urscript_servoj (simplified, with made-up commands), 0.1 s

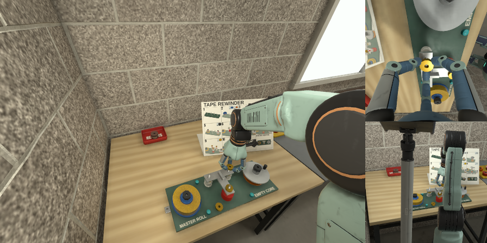R joints 4 15 103 1 52 -167, 450 -29 88, 0 0 -100, -96 29 0, 23, tips 0 -19 146, 18 10 146, -17 10 146. Torso joints 185. Base. Camera 65 205 619, 81 -5 -58, -6 -100 0
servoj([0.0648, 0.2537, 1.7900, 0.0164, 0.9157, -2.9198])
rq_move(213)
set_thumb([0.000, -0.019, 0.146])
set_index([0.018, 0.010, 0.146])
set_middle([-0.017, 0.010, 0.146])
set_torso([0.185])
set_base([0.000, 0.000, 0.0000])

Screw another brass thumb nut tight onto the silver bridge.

servoj([0.0648, 0.2599, 1.7936, 0.0166, 0.9060, -2.9201])
rq_move(240)
set_thumb([0.000, -0.004, 0.139])
set_index([-0.001, 0.000, 0.136])
set_middle([0.000, 0.000, 0.136])
